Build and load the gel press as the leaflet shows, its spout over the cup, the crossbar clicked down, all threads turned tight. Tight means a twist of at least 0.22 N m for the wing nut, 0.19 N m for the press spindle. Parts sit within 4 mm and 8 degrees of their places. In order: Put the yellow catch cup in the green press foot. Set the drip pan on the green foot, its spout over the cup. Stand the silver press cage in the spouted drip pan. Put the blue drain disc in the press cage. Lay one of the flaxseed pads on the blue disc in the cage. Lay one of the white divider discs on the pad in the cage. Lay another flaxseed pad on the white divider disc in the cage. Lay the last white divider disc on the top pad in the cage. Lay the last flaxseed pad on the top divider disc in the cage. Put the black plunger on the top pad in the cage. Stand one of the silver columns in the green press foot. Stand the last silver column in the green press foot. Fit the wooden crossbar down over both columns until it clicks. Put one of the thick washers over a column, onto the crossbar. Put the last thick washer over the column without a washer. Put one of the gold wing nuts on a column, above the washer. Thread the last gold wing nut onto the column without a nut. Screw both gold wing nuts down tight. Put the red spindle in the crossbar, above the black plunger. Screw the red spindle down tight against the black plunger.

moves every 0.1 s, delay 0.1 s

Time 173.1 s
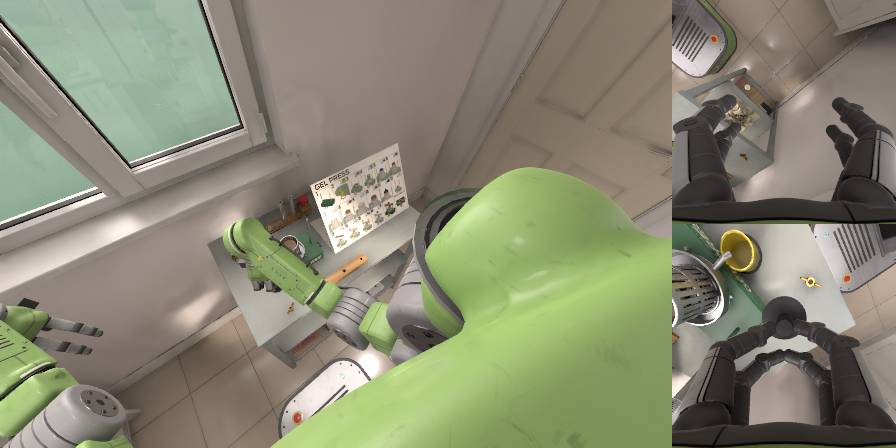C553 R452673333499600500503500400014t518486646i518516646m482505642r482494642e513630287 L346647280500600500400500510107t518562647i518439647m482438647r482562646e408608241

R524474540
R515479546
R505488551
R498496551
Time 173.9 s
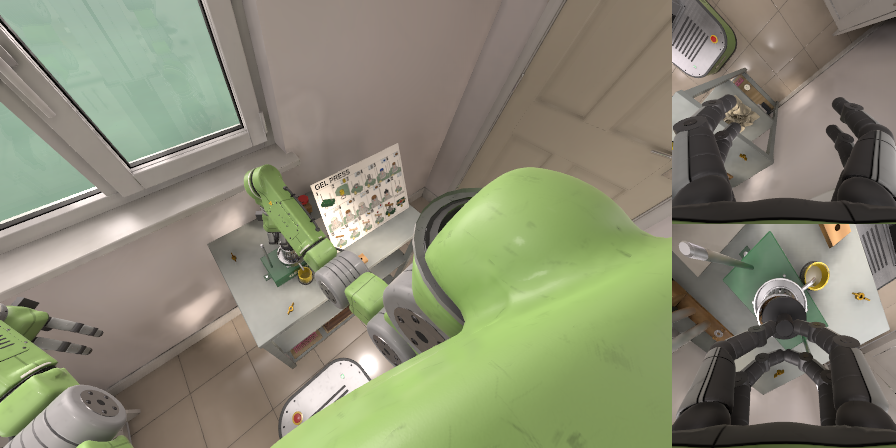C553 R455667363500600499503499400014t518486646i518516646m482505642r482494642e504620305 L346647280500600500400500510107t518562647i518439647m482438647r482562646e409608240

hold
hold
hold
hold
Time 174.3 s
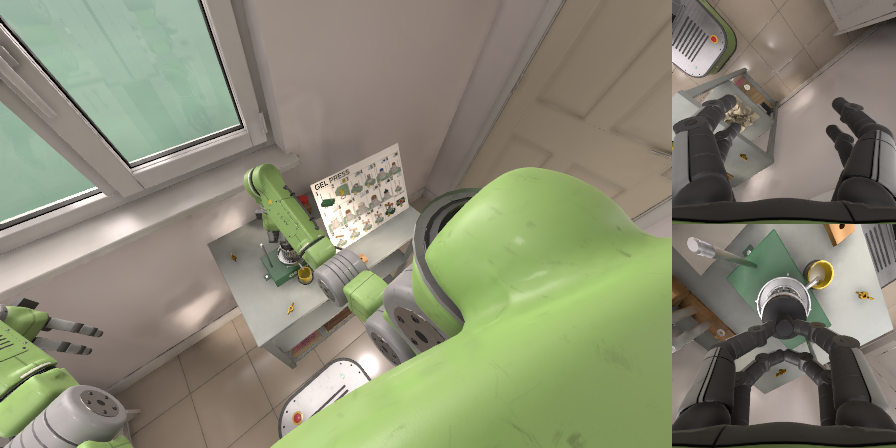C553 R455667363500600500503500400014t518486646i518516646m482505642r482494642e504621306 L346647280500600500400500510107t518562647i518439647m482438647r482562646e409608241

R500500500
R500501499
hold
hold
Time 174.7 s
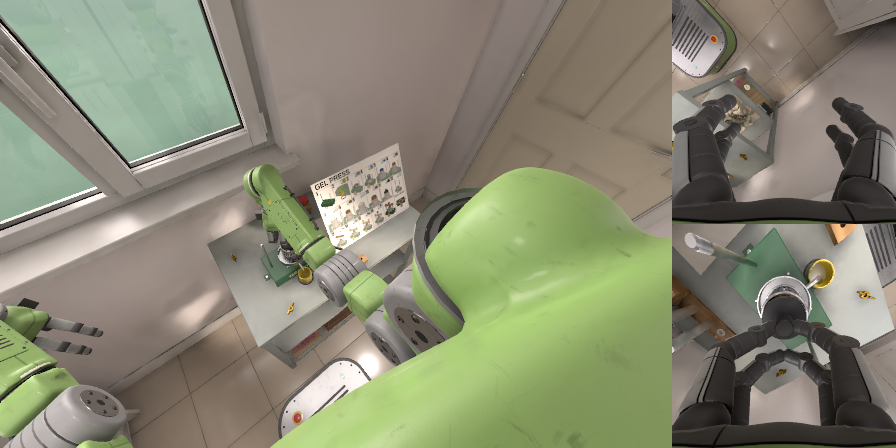C553 R454667363500600500503500400014t518486646i518516646m482505642r482494642e504621306 L346647280500600500400500510107t518562647i518439647m482438647r482562646e409608241

hold
hold
R501502500
R501505500
R501508500
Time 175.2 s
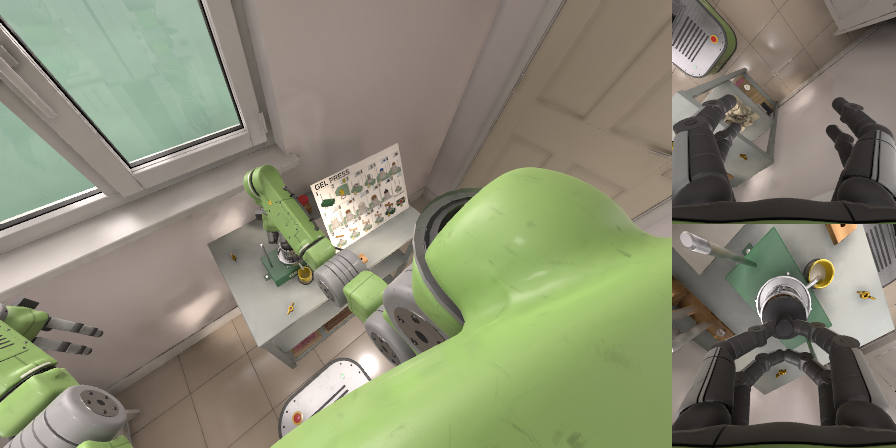C553 R454669363500600500503500400014t518486646i518516646m482505642r482494642e504621306 L346647280500600500400500510107t518562647i518439647m482438647r482562646e409608241

R501510500500500500500
R501510499
R501508499
R501506499
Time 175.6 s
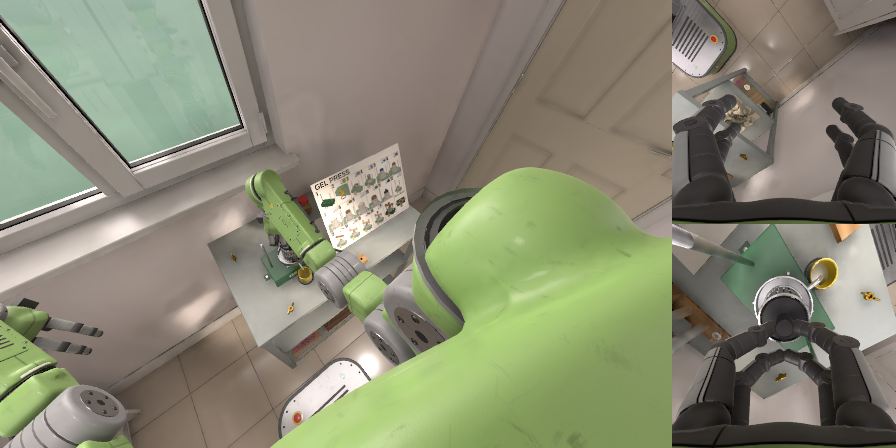C553 R454673363500600500503500400014t518486646i518516646m482505642r482494642e504623305 L346647280500600500400500510107t518562647i518439647m482438647r482562646e409608241

R501504500
hold
R501500499
R501500499i500475489
hold
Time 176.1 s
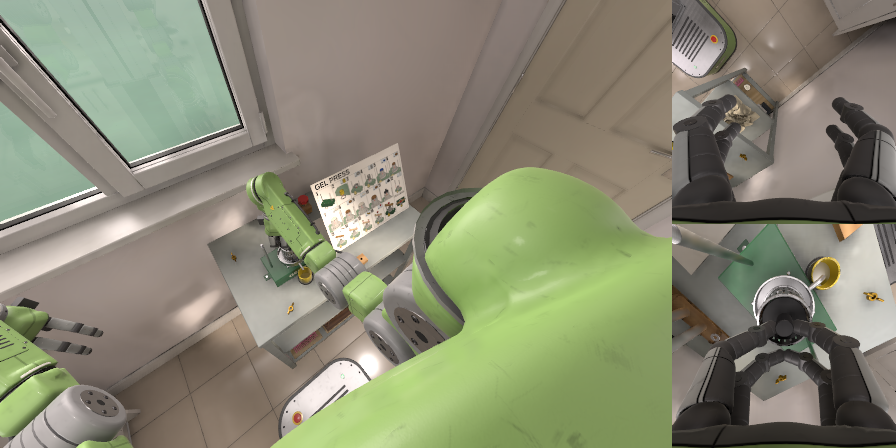C553 R454674363500600500503500400014t518486646i518516646m482505643r482494643e504624305 L346647280500600500400500510107t518562647i518439647m482438647r482562646e409608241

Rt500513495i500481492m500490496r500510496
Rt500504499i500493498m500497499r500504499
R501499499t500499500i500501500m500501500r500499500
R501498499
Rt500499499i500502499m500501499r500498499
Rt500498500i500502500m500502500r500498500
Rt500494500i500505500m500508501r500493501
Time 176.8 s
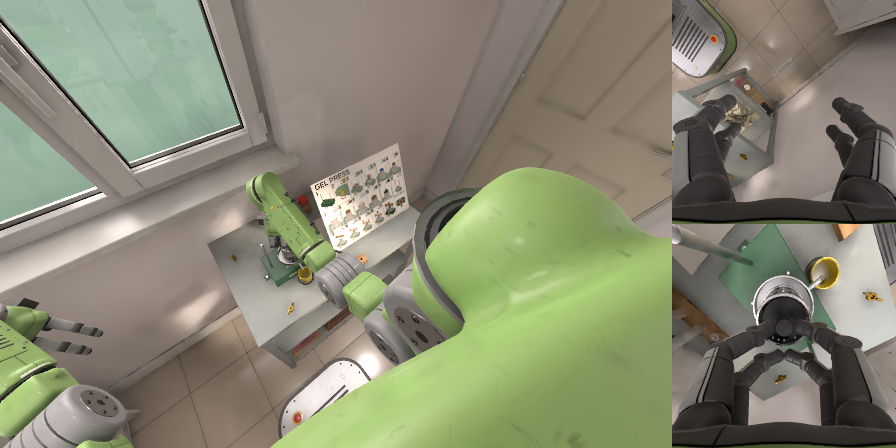C553 R454674363500600500503500400020t518483646i518519646m482508643r482491643e505623305 L346647280500600500400500510107t518562647i518439647m482438647r482562646e409608241

Rt500494500i500506500m500511503r500489503
Ri500503500m500512503r500489503
Rr500491502
R501499500m500505501r500495501
